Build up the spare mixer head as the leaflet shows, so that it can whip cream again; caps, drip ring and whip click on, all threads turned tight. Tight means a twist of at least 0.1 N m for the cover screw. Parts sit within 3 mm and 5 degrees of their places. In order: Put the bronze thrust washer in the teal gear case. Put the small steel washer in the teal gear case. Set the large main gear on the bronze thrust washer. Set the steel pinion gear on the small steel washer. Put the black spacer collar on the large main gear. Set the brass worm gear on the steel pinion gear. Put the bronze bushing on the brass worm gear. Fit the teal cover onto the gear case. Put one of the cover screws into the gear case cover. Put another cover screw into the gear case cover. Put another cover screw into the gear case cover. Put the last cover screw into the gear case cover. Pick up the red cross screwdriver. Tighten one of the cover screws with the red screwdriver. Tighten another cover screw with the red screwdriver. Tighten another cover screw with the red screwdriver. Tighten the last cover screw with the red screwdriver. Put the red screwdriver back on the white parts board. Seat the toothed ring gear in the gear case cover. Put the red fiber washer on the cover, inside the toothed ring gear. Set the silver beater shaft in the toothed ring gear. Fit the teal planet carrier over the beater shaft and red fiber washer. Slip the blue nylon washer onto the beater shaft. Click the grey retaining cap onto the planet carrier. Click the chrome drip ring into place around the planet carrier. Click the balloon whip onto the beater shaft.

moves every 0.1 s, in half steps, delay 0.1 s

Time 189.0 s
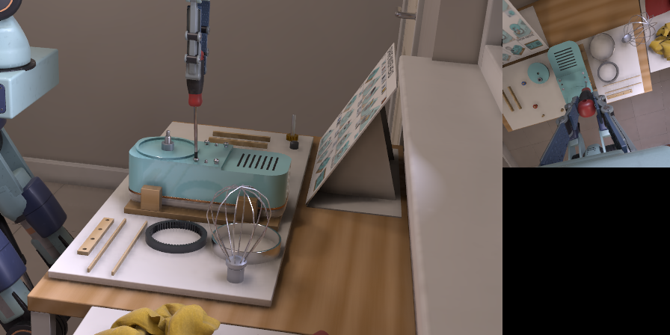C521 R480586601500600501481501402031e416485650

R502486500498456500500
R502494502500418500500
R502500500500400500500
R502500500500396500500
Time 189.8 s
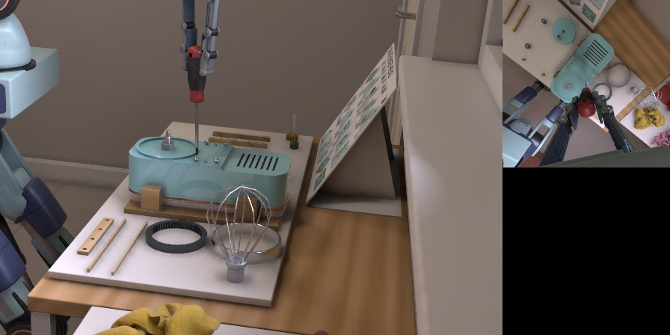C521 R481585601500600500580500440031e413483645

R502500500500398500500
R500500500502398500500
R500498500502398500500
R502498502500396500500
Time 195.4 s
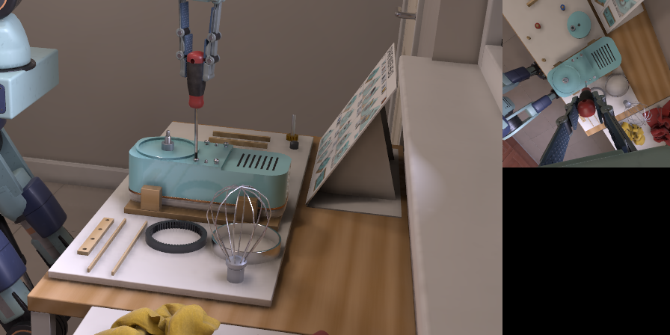C521 R481586599501600501589500454031e414484644

R498508502498560500500
R498508502498560500500
R498508502498560500500
R500506502498560500500
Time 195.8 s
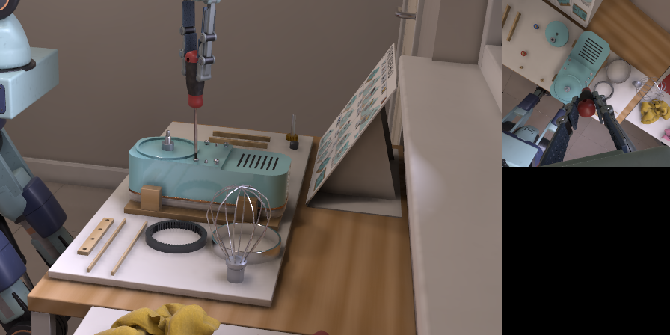C521 R480586600500600501560500420031e415484646

R501508504498562500500
R501508504498562500500
R500508502498560500500
R502508502498560500500
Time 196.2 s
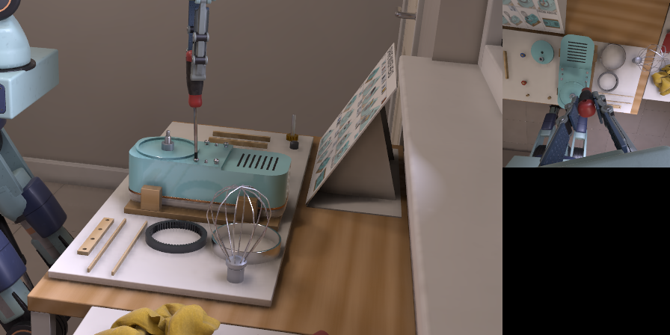C521 R480587601500600501519501402031e415485648

R502506502498556500500
R502506502498534500500
hold
hold
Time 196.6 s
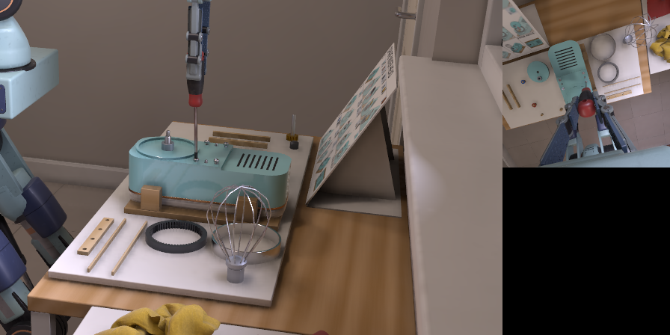C521 R480587601500600501482501402031e417485650

R500496498
R500486500498494500500
R502486500498458500500
R502494502500418500500
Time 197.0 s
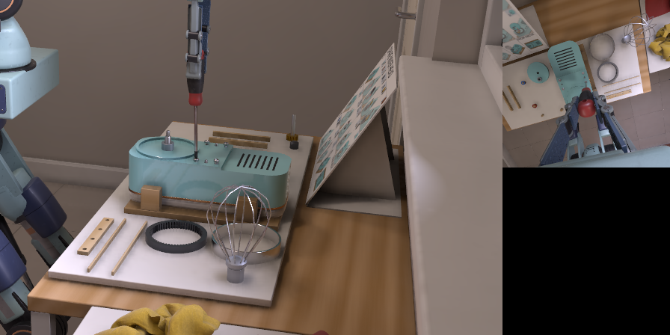C521 R480585601500600500483500401031e416485650

R502500500502400500500
R502500500502396500500
R502500502502396500500
R502500502500394500500
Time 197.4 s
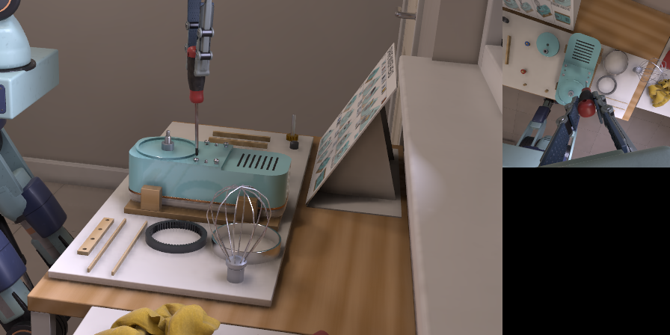C521 R481585601500600500550500413031e414484647

R502500502500396500500
R502500502502396500500
R502500502502398500500
R500500500502396500500
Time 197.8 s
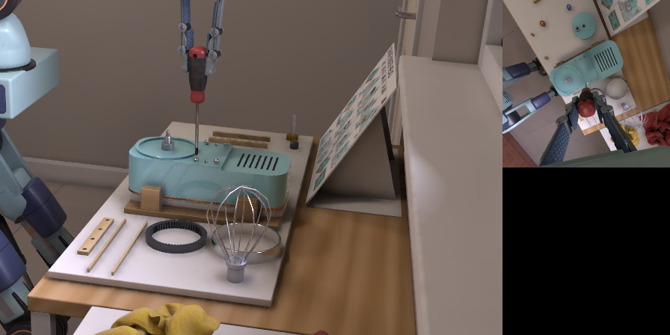C521 R481585602500600500597500475031e412483644

R500500500502396500500
R502500500502396500500
R502500502500396500500
R502500502500398500500
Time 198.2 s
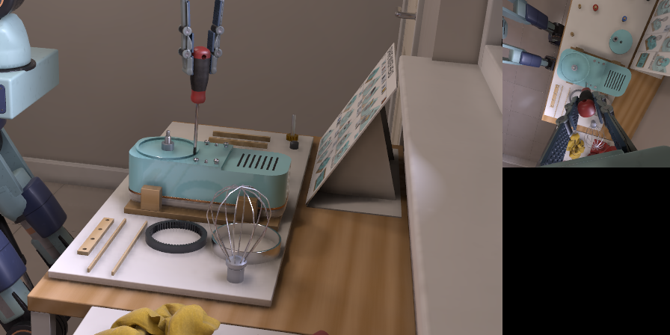C521 R482585602500600500586500552031e411483641

R502500502500396500500
R502500500502398500500
R500500500502396500500
R500500500502394500500e500498498
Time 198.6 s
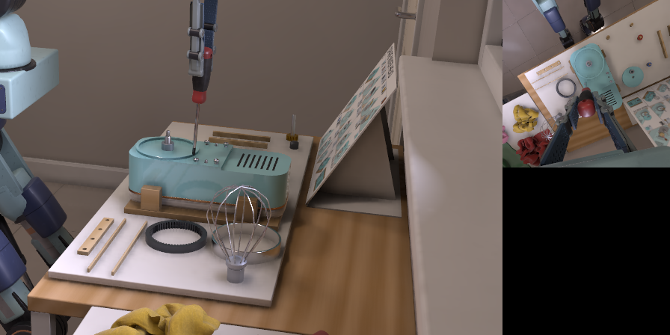C521 R482585602500600500525500597031e411483639

R502498502500396498500
R503500503500398500500
R500500500500398500500
R502500500502398500500
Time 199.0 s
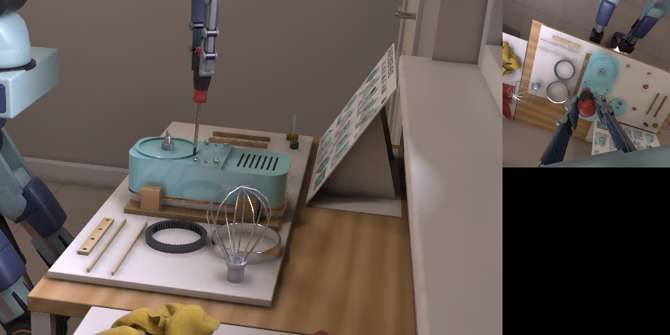C521 R483585602500600500448500585031e410483638

R502500502502396500500
R502500502500404500500
R502500500500440498500
R500498498500480498500
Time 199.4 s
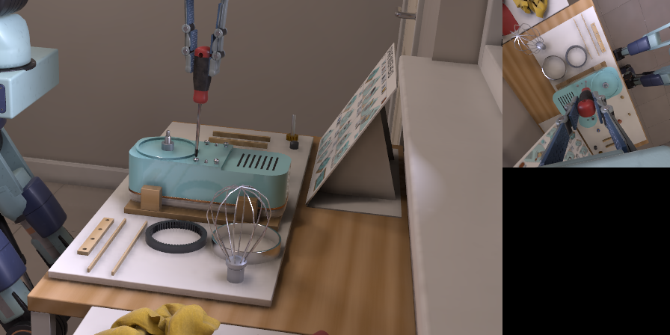C521 R483585602499600500403499525031e410483635

hold
hold
R500502500
R498506500
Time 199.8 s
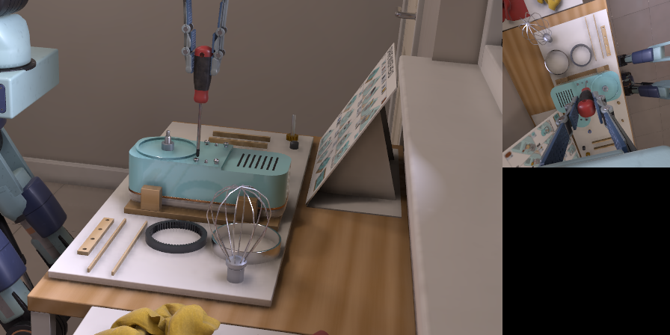C521 R483585602500600500401500516031e409483635

R498510500
R498514500
R500516500500504500500
R502512500500524500500
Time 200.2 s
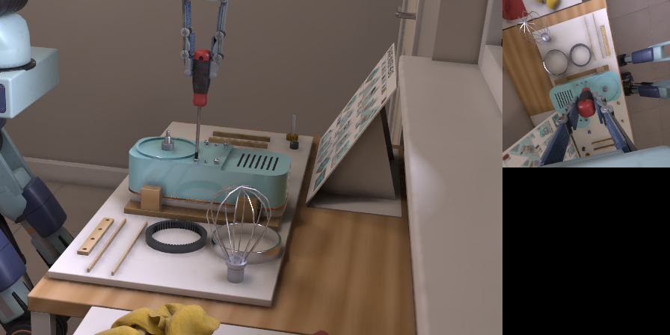C521 R483586602500600500401500517031e410483635

R503510497500546500500
R503508497500558500500
R503508497500560500500
R503508497498560500500
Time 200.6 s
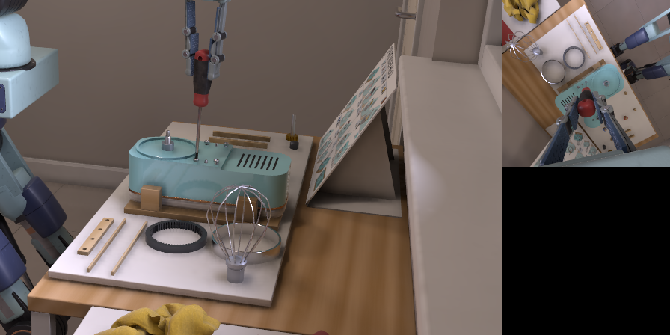C521 R483586602500600500413500549031e411483635

R503508497498560500500
R503506495500560500500
R501506494500560500500
R501508496498560500500
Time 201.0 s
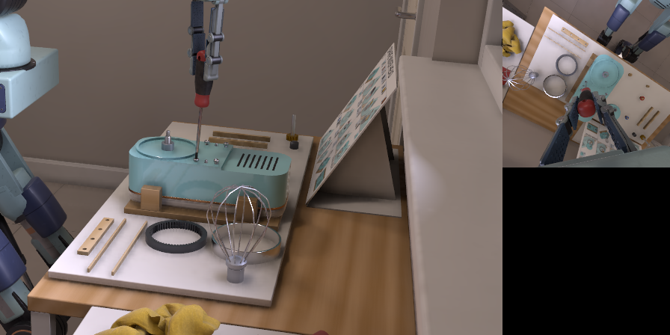C521 R484586601500600501443499582031e412484636

R501508496498560500500
R499506494498560500500
R499508494498562500500
R499508496498562500500
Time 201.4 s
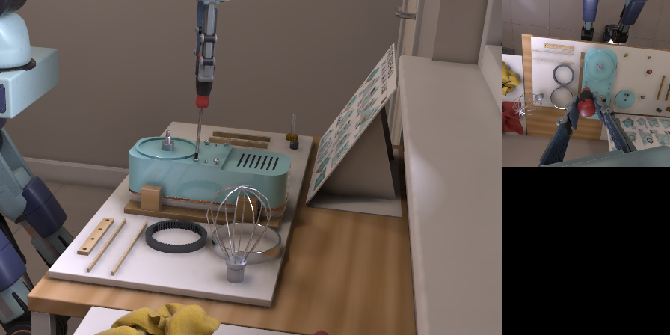C521 R484586600500600501484499599031e413484637

R499506496496560501500
R499508496496560501500
R497508495498560500500
R497508495498560500500
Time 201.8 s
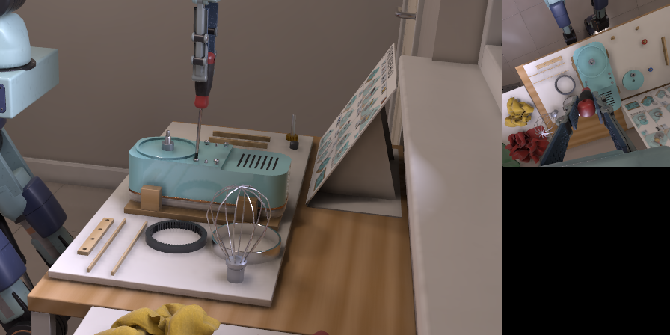C521 R483586600500600501529499596031e414484638

R497508497498560500500
R497508497496560501500
R497506497496562501500
R495508497498560500500
